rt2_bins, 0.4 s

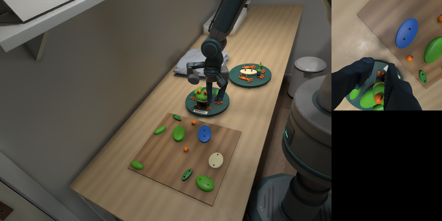R 474 -25 143, 7 2 -100, 92 38 8, 24. Base. Camera 302 673 748, 38 -65 -66, -92 -35 -18

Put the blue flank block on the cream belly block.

0 154 186 91 128 128 103 186 128 128 128
